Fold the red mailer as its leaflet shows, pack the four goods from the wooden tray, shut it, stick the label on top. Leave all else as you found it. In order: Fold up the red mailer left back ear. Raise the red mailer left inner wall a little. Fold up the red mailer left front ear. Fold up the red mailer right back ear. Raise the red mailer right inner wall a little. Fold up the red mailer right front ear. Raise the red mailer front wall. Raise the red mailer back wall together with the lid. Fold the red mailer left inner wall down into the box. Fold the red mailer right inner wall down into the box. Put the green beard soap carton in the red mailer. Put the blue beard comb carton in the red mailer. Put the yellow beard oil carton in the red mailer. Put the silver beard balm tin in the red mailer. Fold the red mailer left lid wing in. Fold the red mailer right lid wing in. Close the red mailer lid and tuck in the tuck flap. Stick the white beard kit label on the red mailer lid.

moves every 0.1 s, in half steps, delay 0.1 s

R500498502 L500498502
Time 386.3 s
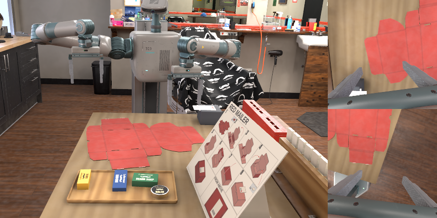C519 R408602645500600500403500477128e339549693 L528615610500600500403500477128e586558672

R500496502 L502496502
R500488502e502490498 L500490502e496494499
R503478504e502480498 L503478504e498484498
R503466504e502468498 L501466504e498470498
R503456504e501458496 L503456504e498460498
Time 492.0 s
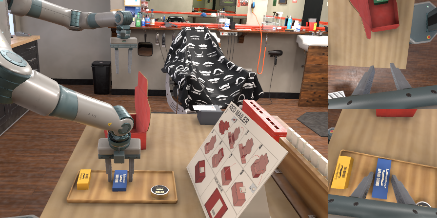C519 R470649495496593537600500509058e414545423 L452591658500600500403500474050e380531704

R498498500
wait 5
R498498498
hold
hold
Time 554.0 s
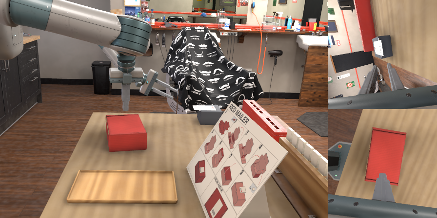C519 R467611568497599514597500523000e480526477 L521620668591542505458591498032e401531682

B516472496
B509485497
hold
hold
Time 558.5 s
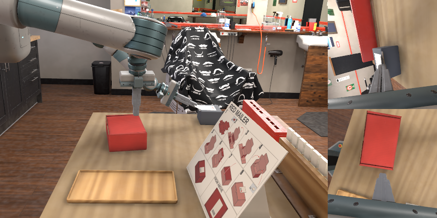C519 R477611557497599513597500523000e489526465 L547630659591542504458591498000e422544658

L509442496
L505438497
L498426492e504438522
L486414480e503418528
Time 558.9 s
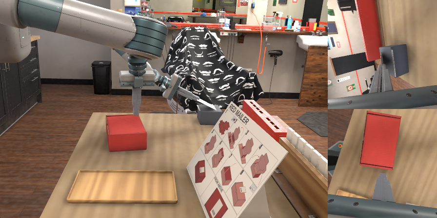C519 R477611557497599513597500523000e489526465 L549621658591542504458591499000e423537661

L452420452e489414537
L416438425498498502500e470428543
L385464402499496504500e455462541
L373480393499494506500e458486533
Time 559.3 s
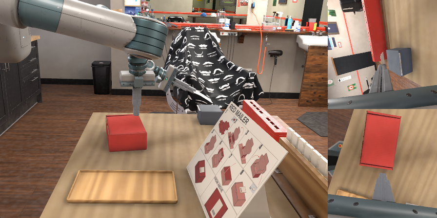C519 R477611557497599513597500523000e489526465 L541609651590542504458591498000e421523667

L368492388499492506500e466498523
L369496385500492508500e470520514
L369498385500490508500
L370498387499490506500
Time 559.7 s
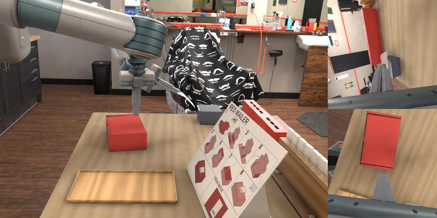C519 R477611557497599513597500523000e489526465 L519608633588546508454589496000e414521673

L370496387499490506500e502538489
L368498388497490507500e513542481
L369496385499490506500e526552468
L369496385499490506500e534564457
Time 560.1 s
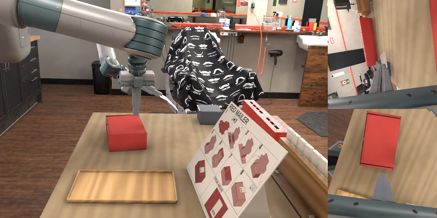C519 R477611557497599513597500523000e489526465 L498607615586550513451587492000e412527672

L369496385499490506500e542576443
L369498385499490506500e546588432
L372498387499490504500e545602418
L377502392499492504500e520624415
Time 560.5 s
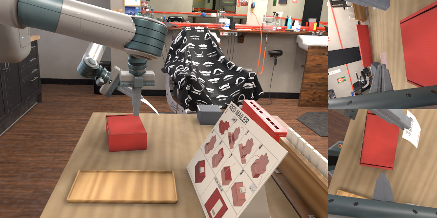C519 R477611557497599513597500523000e489526465 L477607597583553517448585490000e418538665

L399516410e492626426
L426530433e465616446
L458530461e465578468
L478518482
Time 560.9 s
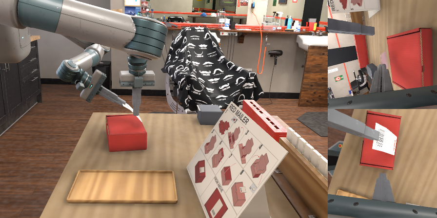C519 R477611556497599513597500523000e489526465 L461610583581555520447584488000e419557653

hold
hold
hold
hold
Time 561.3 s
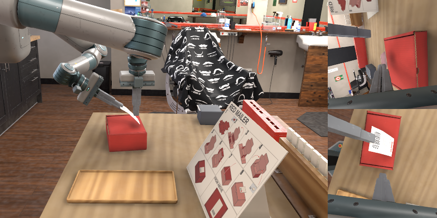C519 R477611557497599513597500523000e489526465 L459612582581555520447584488000e416563651

hold
hold
L498500500
hold
hold
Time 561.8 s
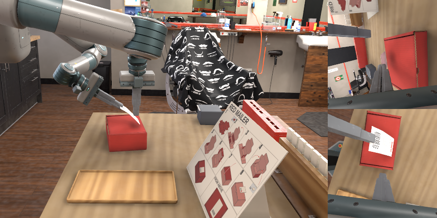C519 R477611556497599513597500523000e489526465 L459612582582555520447584488000e416563651

hold
L496514501
R496500503 L495530503
R493508526 L486544503e469520506
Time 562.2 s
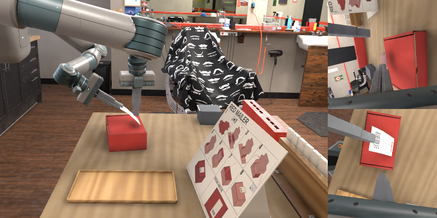C519 R477611556497599513597500523000e489526465 L459613582581555520447584488000e416563651

R489518555 L479550498e456534503
R481530589 L475552495e455538499
R478540614 L475550495e465532497
R475550623 L479544496e478522494
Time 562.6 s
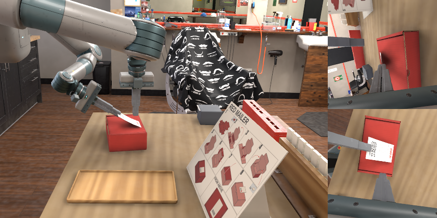C519 R475614566496599513597500523000e489528473 L456621582582554520447584488000e410568651

R478560616 L483538495
R482568585 L487528494
R490570551 L491518496
R494558520
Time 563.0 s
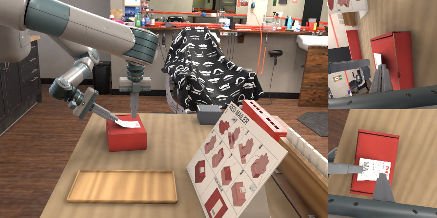C519 R472625584496599513597501523000e483535492 L454628582582554520447584487000e406571650

R497544505
R498530500 L497500496
R498526498
hold
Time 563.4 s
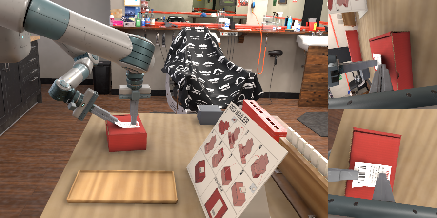C519 R472632586497599513597500523000e480541496 L454628582582554520447584488000e406572650

R500514498
hold
hold
hold
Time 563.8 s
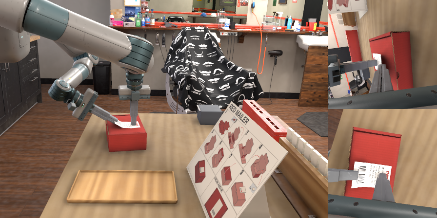C519 R472632586497599513597500523000e480542496 L454628582582554520447584488000e406572650

L497498496500502500513
hold
hold
hold
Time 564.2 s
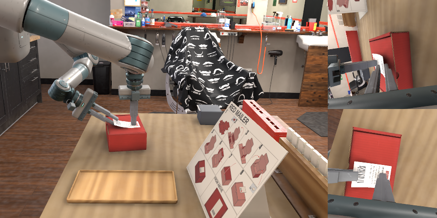C519 R472633586497599513597500523000e480542496 L453628581582554519447584488013e406572650

L493494497
L479484496e474514503
L461474498e447524510
L446466505e420530518
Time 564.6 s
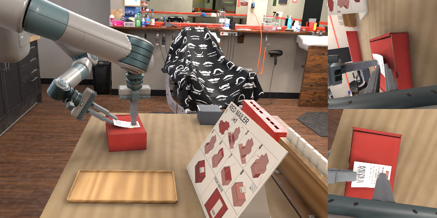C519 R472633586497599513597500523000e480542496 L452627581582554519447584488013e405572650

R497498496 L443464530500504500500e398504549
R493476495 L450470567500514500500e390450595
R476464492 L461478603500524498500e390390634
R446464486 L469486622500532498500e391342648
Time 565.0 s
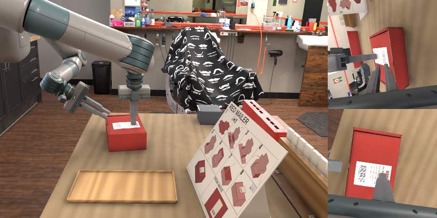C519 R472631586497599513597500523000e480541496 L443622587582555516446583490013e390574657

R438486484 L475486629500536498500e387318639
R450516485 L481484630500538500500e378308616
R473534489 L489480631500538500500e375312590
R491536494 L497476627500538500500
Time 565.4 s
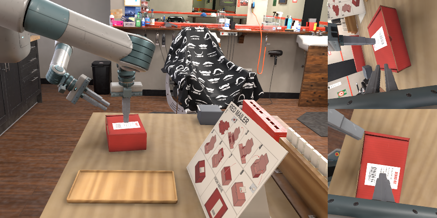C519 R463630584497599513597500523000e481541494 L440620609584554499446584501013e372547680

R497526496 L501476616500532502500
R500514498 L499480598500524502500
R497498496 L497486570500516502500
R493474497e508482500 L500492541
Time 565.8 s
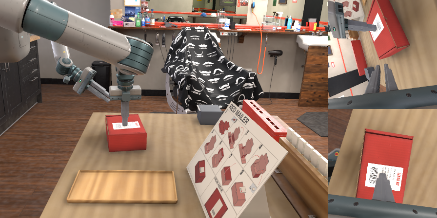C519 R463633583497599513597500523000e480543494 L440617628583554485447584510013e353522688

R476462492e510476500
R448462486
R437486482
R450516485500502500500
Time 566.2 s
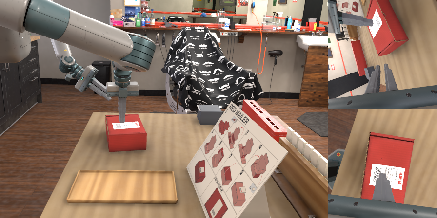C519 R458628583497599513597500523000e481540494 L440616632582555483447584511013e348518688

R474534491
R489536496
R498526498
R498514498
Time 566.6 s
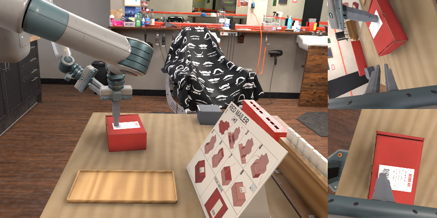C519 R453633581497599513597500522000e480544494 L440616631582555483447584511013e348518688

hold
hold
hold
hold
hold
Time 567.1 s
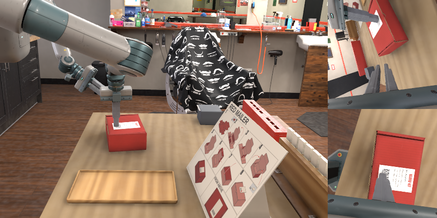C519 R453633581497599513597500522000e479544494 L440616631582555483447584511013e348518688

hold
L502498498
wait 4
R499480496 L500498498500500500540
R500450492 L500498498500500500540
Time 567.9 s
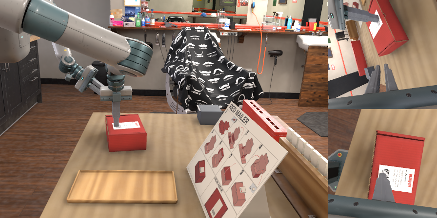C519 R453633581497599513597500522000e479544494 L440616631582555483447584511013e349518688

R507414472 L499496496500500500540
R514394448e537432452 L497496496500500500512
R524398416e541430420
R530414394500500500540e539434398
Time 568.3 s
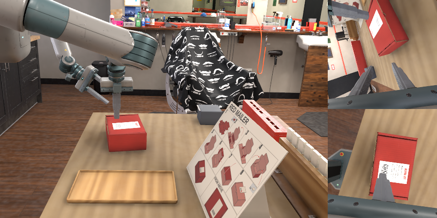C519 R455620577497599514597500522000e483538490 L441616631582555483447584511060e348518688

R534430381500500500540
R535440379500500502540
R530448394500498502530
R524460414
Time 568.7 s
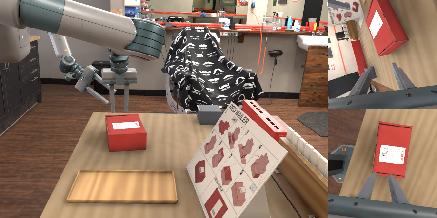C519 R461609558497599514597499522053e489528472 L440616631582555483446584511060e348518688

R513474444498500500500
hold
hold
hold
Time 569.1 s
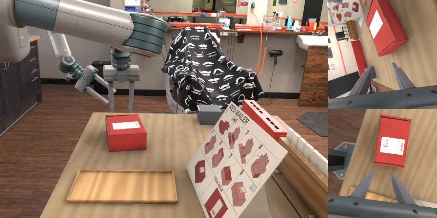C519 R463605549497599514597500523060e490524460 L440616631582555483446584511060e348518688

hold
hold
hold
hold
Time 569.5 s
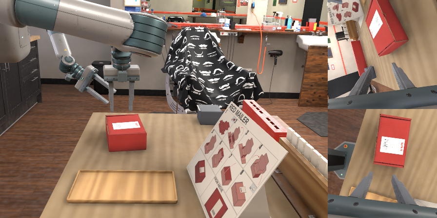C519 R463605549497599514597500522060e490524460 L440616631582555483446584511060e348518688

L497498496
hold
hold
hold
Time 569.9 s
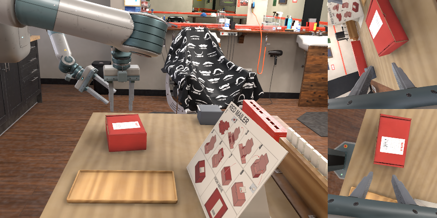C519 R463605549497599514597500522060e490524460 L440616631582555483446584511060e348518688

done
